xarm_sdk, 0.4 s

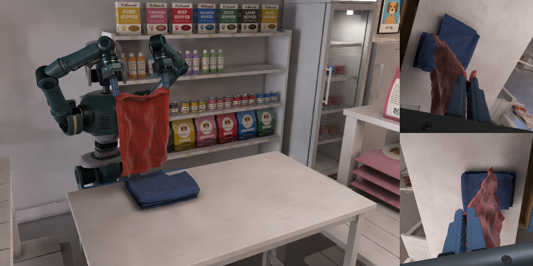R 434 -121 1388, 31 0 -95, -95 0 -31, 4. L 437 125 1389, 31 1 -95, 95 1 31, 4. Base. Camera 1824 -727 1723, -75 57 -33, 60 80 1
right.set_servo_cartesian([434.5, -121.3, 1388.4, -162.1, 0.1, -89.8])
right.set_gripper_position(31)
left.set_servo_cartesian([436.5, 124.8, 1389.3, 161.7, -0.1, 90.9])
left.set_gripper_position(34)
base.move(0.0, 0.0, 0.0)

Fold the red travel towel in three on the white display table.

right.set_servo_cartesian([433.9, -119.4, 1387.8, -162.2, 0.1, -90.0])
right.set_gripper_position(0)
left.set_servo_cartesian([437.3, 126.9, 1389.3, 161.8, -0.4, 90.8])
left.set_gripper_position(0)
